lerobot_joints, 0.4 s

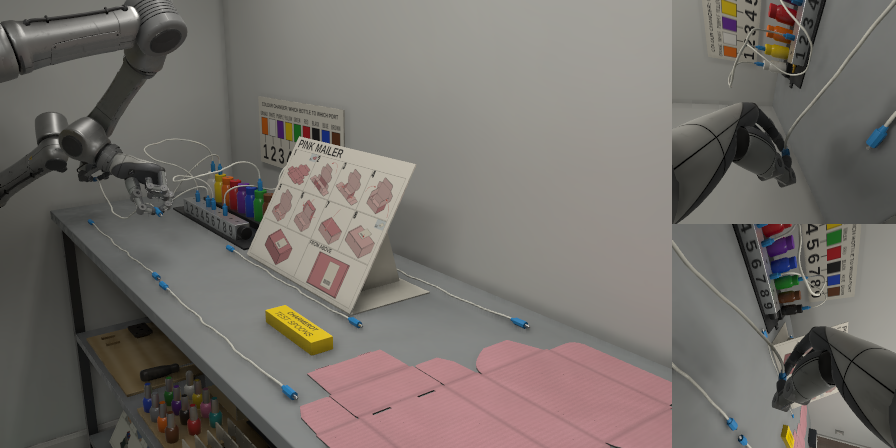R joints 103 21 -114 117 -119 99 -76, 469 -133 970, 5 -68 -73, 100 6 1, 0, tips 18 39 121, 19 62 122, 7 48 67, -11 47 60. L joints 3 28 -29 135 -27 -103 6, 458 356 960, 5 68 -73, -100 8 0, 0, tips 18 -39 122, 19 -62 122, 7 -49 67, -11 -47 60. Torso joints 792. Base. Camera -3 -1570 1361, 53 80 -28, 83 -55 -1
{"right_j1.pos": 102.8, "right_j2.pos": 20.9, "right_j3.pos": -114.2, "right_j4.pos": 117.0, "right_j5.pos": -118.6, "right_j6.pos": 98.6, "right_j7.pos": -75.9, "right_grip.pos": 0, "right_thumb_x.pos": 17.8, "right_thumb_y.pos": 38.9, "right_thumb_z.pos": 121.2, "right_index_x.pos": 19.2, "right_index_y.pos": 62.1, "right_index_z.pos": 121.8, "right_middle_x.pos": 7.3, "right_middle_y.pos": 48.4, "right_middle_z.pos": 67.0, "right_ring_x.pos": -10.8, "right_ring_y.pos": 47.1, "right_ring_z.pos": 60.1, "left_j1.pos": 2.6, "left_j2.pos": 28.3, "left_j3.pos": -29.4, "left_j4.pos": 135.4, "left_j5.pos": -26.7, "left_j6.pos": -103.4, "left_j7.pos": 6.4, "left_grip.pos": 0, "left_thumb_x.pos": 17.8, "left_thumb_y.pos": -39.0, "left_thumb_z.pos": 121.8, "left_index_x.pos": 19.4, "left_index_y.pos": -62.0, "left_index_z.pos": 122.0, "left_middle_x.pos": 7.2, "left_middle_y.pos": -48.6, "left_middle_z.pos": 67.4, "left_ring_x.pos": -11.2, "left_ring_y.pos": -46.7, "left_ring_z.pos": 59.8, "t1.pos": 791.8, "forward.pos": 0.0, "left.pos": 0.0, "turn_left.pos": 0.0}

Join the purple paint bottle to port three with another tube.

{"right_j1.pos": 107.7, "right_j2.pos": 35.7, "right_j3.pos": -104.1, "right_j4.pos": 121.7, "right_j5.pos": -116.9, "right_j6.pos": 88.8, "right_j7.pos": -78.9, "right_grip.pos": 0, "right_thumb_x.pos": 20.9, "right_thumb_y.pos": 62.0, "right_thumb_z.pos": 111.2, "right_index_x.pos": 23.3, "right_index_y.pos": 42.1, "right_index_z.pos": 109.8, "right_middle_x.pos": 7.3, "right_middle_y.pos": 48.4, "right_middle_z.pos": 68.0, "right_ring_x.pos": -10.9, "right_ring_y.pos": 47.0, "right_ring_z.pos": 60.1, "left_j1.pos": 10.0, "left_j2.pos": 23.8, "left_j3.pos": -17.4, "left_j4.pos": 142.5, "left_j5.pos": -7.4, "left_j6.pos": -108.8, "left_j7.pos": 4.6, "left_grip.pos": 0, "left_thumb_x.pos": 19.8, "left_thumb_y.pos": -60.2, "left_thumb_z.pos": 112.8, "left_index_x.pos": 23.0, "left_index_y.pos": -44.0, "left_index_z.pos": 112.1, "left_middle_x.pos": 7.2, "left_middle_y.pos": -48.6, "left_middle_z.pos": 67.5, "left_ring_x.pos": -11.1, "left_ring_y.pos": -47.0, "left_ring_z.pos": 59.9, "t1.pos": 790.7, "forward.pos": 0.2, "left.pos": 0.2, "turn_left.pos": 0.0}
